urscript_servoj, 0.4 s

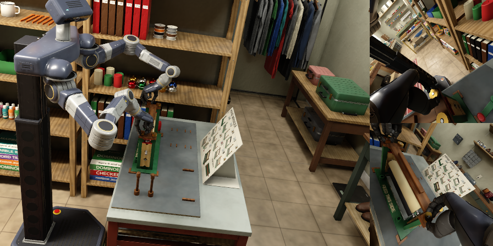R joints 39 75 -93 119 46 -70 53, 424 -37 233, 1 1 -100, 86 51 1, 16, tips 10 31 124, 25 64 125, 5 59 124, -10 43 56, -22 42 51. L joints 46 94 -106 72 115 -110 -154, 421 314 233, 0 0 -100, 100 1 0, 17, tips 20 -31 124, 24 -64 124, 6 -62 124, -10 -43 56, -22 -42 51. Torso joints 667. Base. Camera 512 -1580 1114, 6 89 -46, 99 0 14
servoj([0.6749, 1.3173, -1.6263, 2.0725, 0.8041, -1.2197, 0.9293]) # right
rq_move(213) # right
set_thumb([0.010, 0.031, 0.124]) # right
set_index([0.025, 0.064, 0.125]) # right
set_middle([0.005, 0.059, 0.124]) # right
set_ring([-0.010, 0.043, 0.056]) # right
set_little([-0.022, 0.042, 0.051]) # right
servoj([0.8042, 1.6471, -1.8452, 1.2609, 2.0002, -1.9174, -2.6934]) # left
rq_move(209) # left
set_thumb([0.020, -0.031, 0.124]) # left
set_index([0.024, -0.064, 0.124]) # left
set_middle([0.006, -0.062, 0.124]) # left
set_ring([-0.010, -0.043, 0.056]) # left
set_little([-0.022, -0.042, 0.051]) # left
set_torso([0.667])
set_base([0.000, 0.000, 0.0000])

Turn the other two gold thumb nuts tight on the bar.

servoj([0.6641, 1.3190, -1.6234, 2.0713, 0.8032, -1.2320, 0.9430]) # right
rq_move(255) # right
set_thumb([0.027, 0.057, 0.114]) # right
set_index([0.021, 0.047, 0.119]) # right
set_middle([0.005, 0.053, 0.121]) # right
set_ring([-0.011, 0.042, 0.056]) # right
set_little([-0.021, 0.041, 0.051]) # right
servoj([0.8082, 1.6480, -1.8455, 1.2648, 1.9991, -1.9181, -2.6956]) # left
rq_move(249) # left
set_thumb([0.014, -0.064, 0.109]) # left
set_index([0.022, -0.048, 0.119]) # left
set_middle([0.005, -0.048, 0.117]) # left
set_little([-0.021, -0.041, 0.052]) # left
set_base([0.000, 0.000, 0.0005])
